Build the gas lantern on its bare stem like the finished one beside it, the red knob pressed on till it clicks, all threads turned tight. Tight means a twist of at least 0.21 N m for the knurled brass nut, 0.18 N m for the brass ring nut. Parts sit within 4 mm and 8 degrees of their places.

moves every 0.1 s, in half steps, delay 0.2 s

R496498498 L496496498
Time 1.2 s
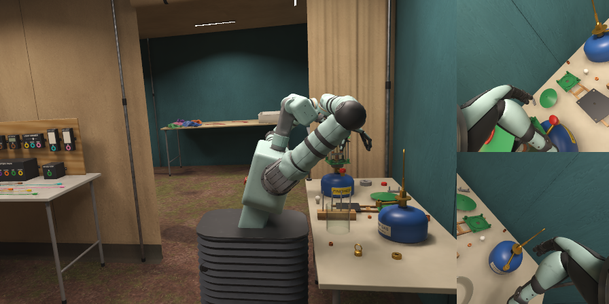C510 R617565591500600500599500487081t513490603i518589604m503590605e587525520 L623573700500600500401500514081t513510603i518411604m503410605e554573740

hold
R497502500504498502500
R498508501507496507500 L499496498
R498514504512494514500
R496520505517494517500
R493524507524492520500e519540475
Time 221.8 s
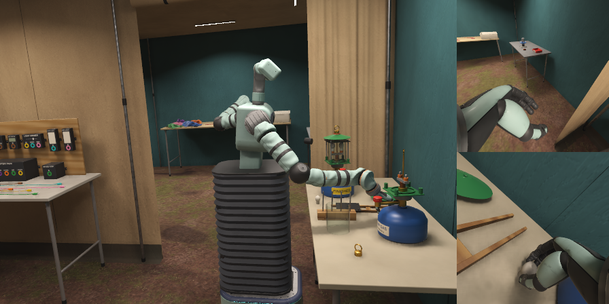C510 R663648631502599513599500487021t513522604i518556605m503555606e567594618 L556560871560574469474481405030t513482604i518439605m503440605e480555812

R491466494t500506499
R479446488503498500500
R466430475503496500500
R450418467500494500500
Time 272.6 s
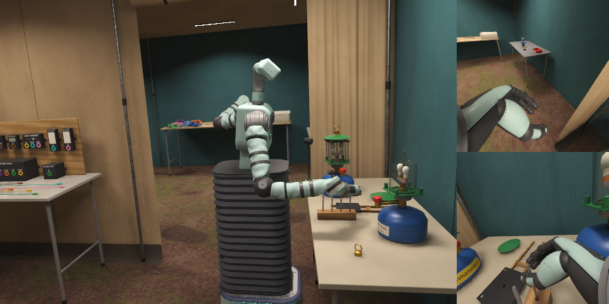C510 R627625636511552585599500487016t513525604i518554605m503554605e529606617 L556560871560574469474481405030t513482604i518439605m503440605e480555812

Rt500502500i500497499m500498499
R502498499
Rm500498499
Rt500502500i500498499m500498499
Rt500502500i500498499m500498499
Rt500502500m500498499
Rt500503500m500498499
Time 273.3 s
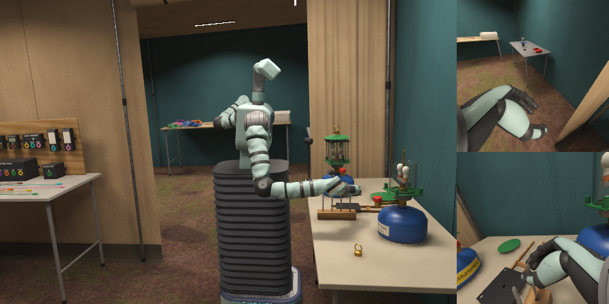C510 R627625636511552585599500487009t513528604i518549604m503550604e529606617 L556560871560574469474481405030t513482604i518439605m503440605e480555812

Ri500499500m500498499
Rt500503500m500498499
Rt500503499m500498499
Rt500504499i500499500m500498499
Rt501504499
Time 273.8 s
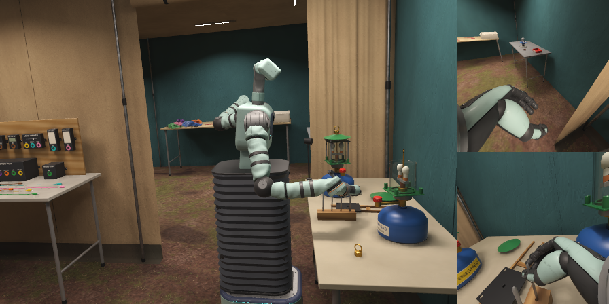C510 R627625636511552585599500487005t513531604i518549604m503548602e529606617 L556560871560574469474481405030t513482604i518439605m503440605e480555812

Rm500498500
Rt500503499i500498499
Rt500503499
Ri500498500m500498499
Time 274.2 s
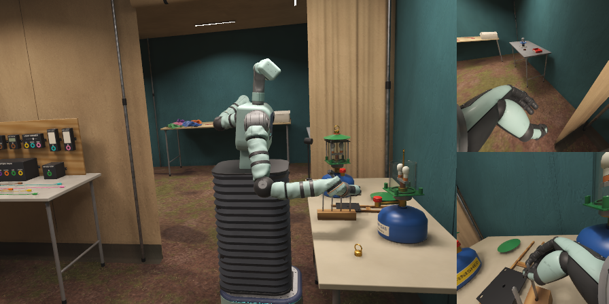C510 R627625636511552585599500487002t513533604i518548604m503547602e529606617 L556560871560574469474481405030t513482604i518439605m503440605e480555812

hold
hold
R500492500
R500488500
R500482500
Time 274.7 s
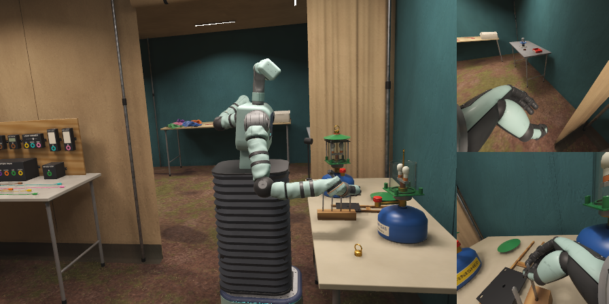C510 R627625636511552585599500487002t513533604i518548604m503546602e529606617 L556560871560574469474481405030t513482604i518439605m503440605e480555812

R500474500e500498497
R500464500
R500456500
R500452493
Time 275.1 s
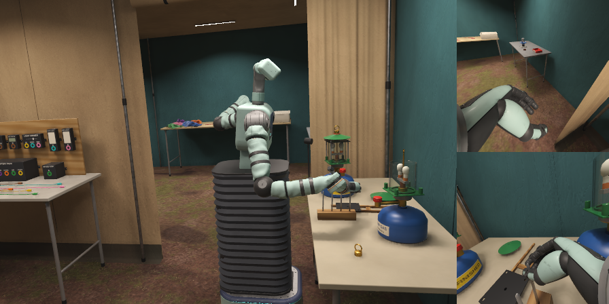C510 R627620636511552585599500487002t513533604i518548604m503546602e528605616 L556560871560574469474481405030t513482604i518439605m503440605e480555812

R501450480
R501438463500504500500
R501426448498510501500
R499416435494514502500e498458455
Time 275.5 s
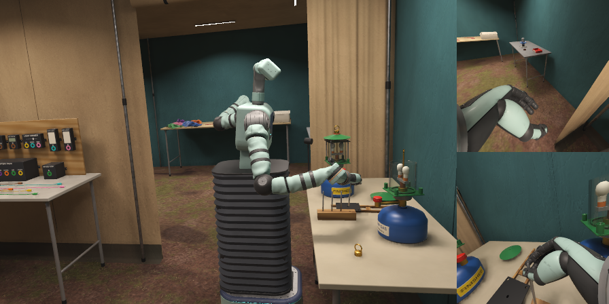C510 R627608631512552584599500486002t513533604i518548604m503546602e528600609 L556560871560574469474481405030t513482604i518439605m503440605e480555812

R499410425493516500500
R500410422494516502500
R500414420492518503500
R501420414491518501500
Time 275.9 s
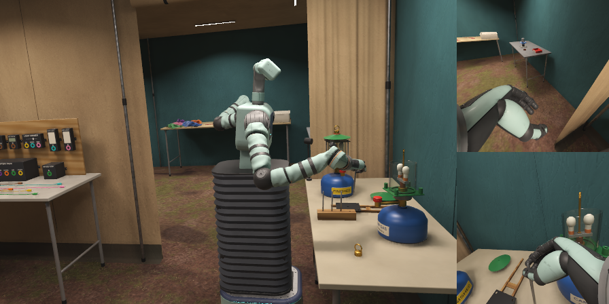C510 R627589615521557580597501475001t513533604i518548604m503546602e528589598 L556560871560574469474481405030t513482604i518439605m503440605e480555812

R506428411491518501500
R525450407492518503500e529456475
R547470406492518503500e553466485
R561476409492518503500e568464489
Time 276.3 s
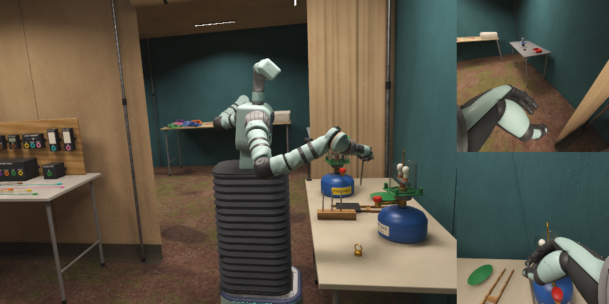C510 R630575595530562573592501462001t513533604i518548604m503546602e530577590 L555560871560574469474481405030t513482604i518439605m503440605e480555812

R565476415492516503500
R558488430495512503500
R544498445495510503500
R526506467496506501500
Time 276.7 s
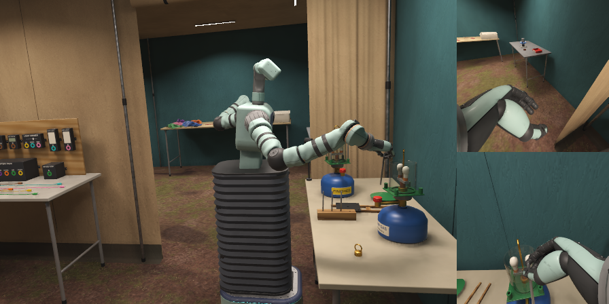C510 R643571576536565567588501452001t513533604i518548604m503546602e546569589 L556560871560574469474481405030t513482604i518439605m503440605e480555812

R512512486
R505510497
hold
R501500502
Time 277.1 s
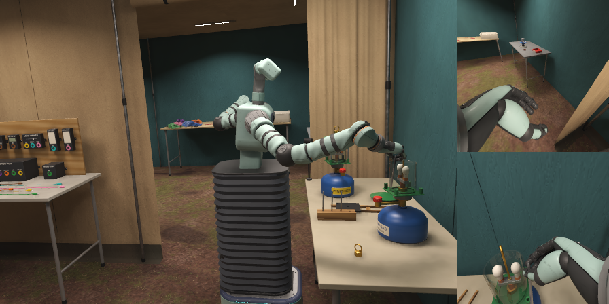C510 R647573571537567565586501450001t513533604i518548604m503546602e551567590 L556560871560574469474481405030t513482604i518439605m503440605e480555812

hold
hold
hold
hold
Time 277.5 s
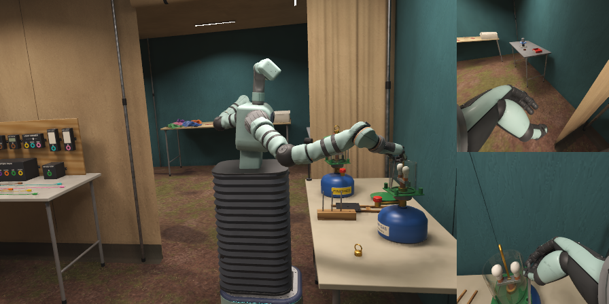C510 R647573571537567565586501450001t513533604i518548604m503546602e551567590 L556560871560574469474481405030t513482604i518439605m503440605e480555812

hold
R497496502
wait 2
R501496502
hold
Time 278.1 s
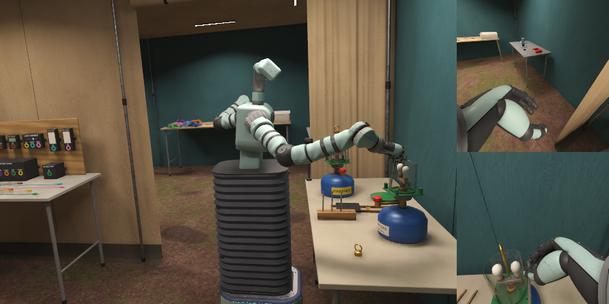C510 R647573571537567564586501450001t513533604i518548604m503546602e551568590 L556560871560574469474481405030t513482604i518439605m503440605e480555812

R501498502
R506498501
R511496502
R518496502499500498500
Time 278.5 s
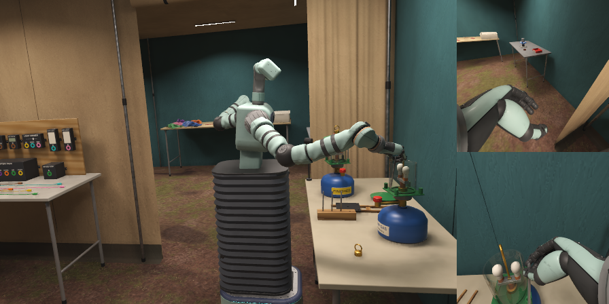C510 R647573571537567564586501450001t513533604i518548604m503546602e551567590 L556560871560574469474481405030t513482604i518439605m503440605e480555812

R521496502
R517498503
R514498502
hold
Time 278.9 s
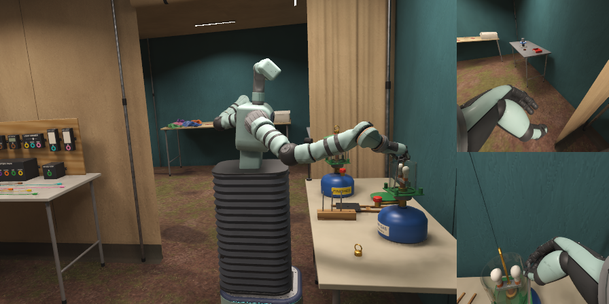C510 R651573572538567564586500450001t513533604i518548604m503546602e555567591 L556560871560574469474481405030t513482604i518439605m503440605e480555812

hold
hold
R499498498
R499502498
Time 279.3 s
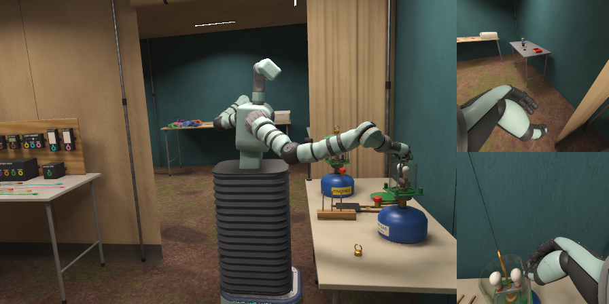C510 R653573572538567564586500450001t513533604i518548604m503546602e556566592 L556560871560574469474481405030t513482604i518439605m503440605e480555812

R497504500
R497506500
R500506500
R500506500
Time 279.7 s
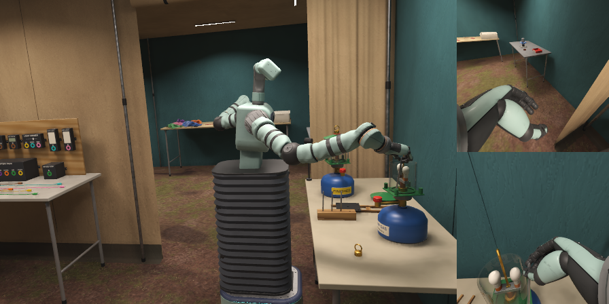C510 R652575571538567564586500450001t513533604i518548604m503546602e556567592 L556560871560574469474481405030t513482604i518439605m503440605e480555812

R498504504496500498500
R493502507494500495500
R491500508493500493500
R492498510493500493500
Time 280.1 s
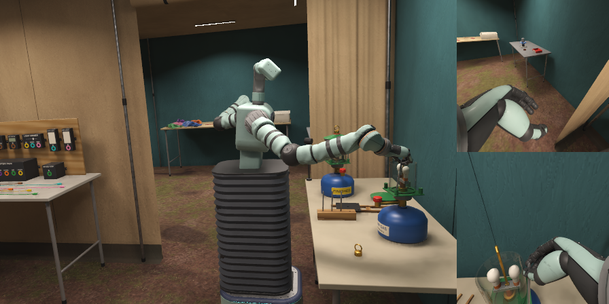C510 R652576572538568563586498450001t513533604i518548604m503546602e555569592 L556560871560574469474481405030t513482604i518439605m503440605e480555812

R492498510493500493500
R491498511493500493500
R492500510493500493500
R495502506
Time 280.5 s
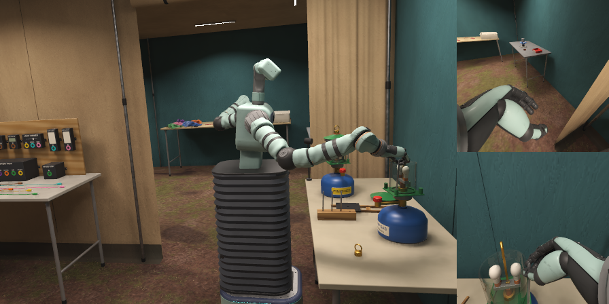C510 R651577573542569559586490450001t513533604i518548604m503546602e550572592 L556560871560574469474481405030t513482604i518439605m503440605e480555812

R497506502
R500508500
R500506500
R500506500
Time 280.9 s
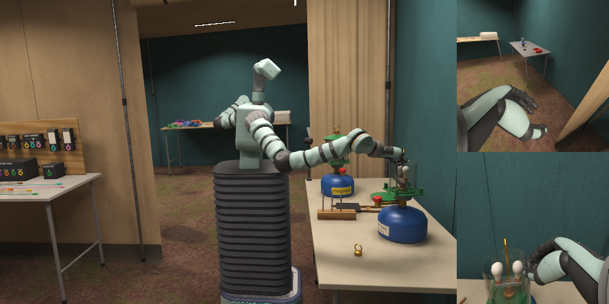C510 R650578574544569557586487450001t513533604i518548604m503546602e549574592 L556560871560574469474481405030t513482604i518439605m503440605e480555812

R500504500
R502502499
R503498498
R503496498
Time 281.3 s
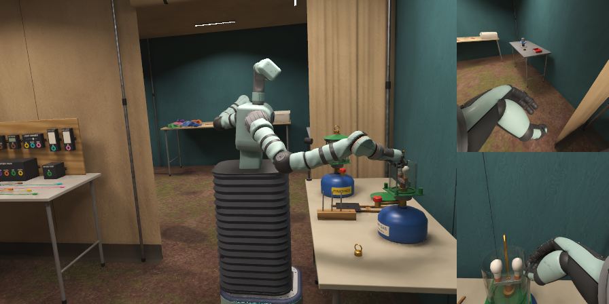C510 R650580574544569557586487450001t513533604i518548604m503546602e549575593 L556560871560574469474481405030t513482604i518439605m503440605e480555812

hold
hold
hold
R500498500t500501500i500499500m500499500
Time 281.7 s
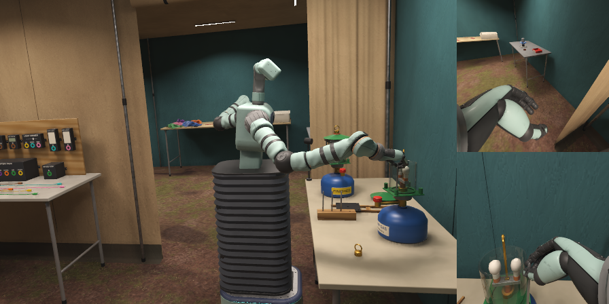C510 R651580574544569557586487450001t513533604i518548604m503546602e550575593 L556560871560574469474481405030t513482604i518439605m503440605e480555812

R499498498t500499500i500501500m500501500
R499496498
R498498494t500498500i500502500m500502500
R493500480t500498500i500503500m500503500
R484506467497498500500t500497500i500504500m500504500
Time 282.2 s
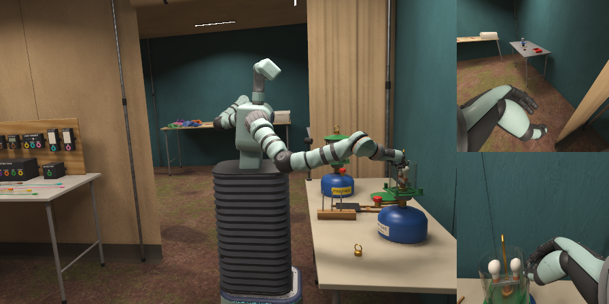C510 R650580573544569557586487450003t513532604i518549604m503547602e550574593 L556560871560574469474481405030t513482604i518439605m503440605e480555812

R469520473484488499500t500491501i500507501m500508502
R459532490472478498500
R455536509466470497500t499493500m500506502
R454538525462466495500i500502500
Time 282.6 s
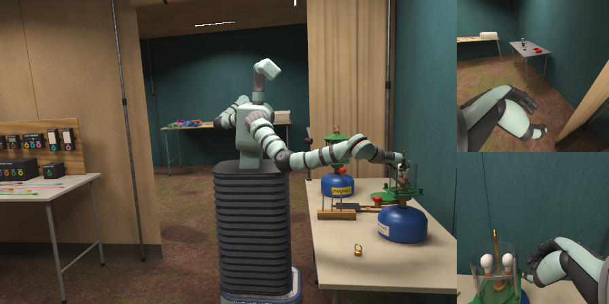C510 R645584567541573554589482457015t513526604i518554605m503553603e547575592 L556560871560574469474481405030t513482604i518439605m503440605e480555812

R456538535461464493500m500502501
R460534540461462493500t500499500
R464530542464460494500
R467528547465460492500
